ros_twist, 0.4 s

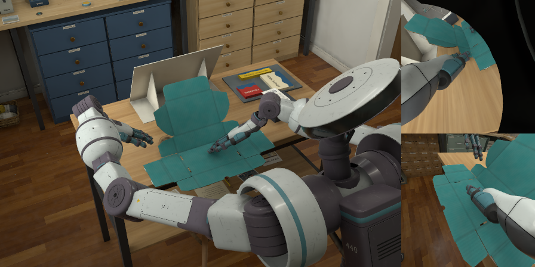R 666 -71 880, -30 13 -94, 73 66 -15, 33, tips 73 128 92, 37 177 120, 6 185 130. L 882 337 913, -1 11 -99, -9 99 11, 35, tips 73 -128 92, 38 -177 120, 6 -190 126. Base. Camera -510 655 2101, 71 -34 -62, -45 -89 -2

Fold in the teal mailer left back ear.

right_twist: {linear: {x: 0.035, y: -0.033, z: 0.050}, angular: {x: 0.09, y: 0.47, z: 0.46}}
right_gripper: {position: 0.036}
right_thumb: {thumb_x: 0.000, thumb_y: 0.000, thumb_z: 0.000}
right_index: {index_x: 0.000, index_y: 0.000, index_z: 0.000}
right_middle: {middle_x: 0.000, middle_y: 0.008, middle_z: -0.007}
left_twist: {linear: {x: 0.018, y: -0.009, z: -0.023}, angular: {x: 0.12, y: 0.02, z: -0.07}}
left_gripper: {position: 0.035}
left_thumb: {thumb_x: 0.000, thumb_y: 0.000, thumb_z: 0.000}
left_index: {index_x: 0.000, index_y: 0.000, index_z: 0.000}
left_middle: {middle_x: 0.000, middle_y: 0.000, middle_z: 0.000}
cmd_vel: {linear: {x: 0.000, y: 0.000}, angular: {z: 0.000}}
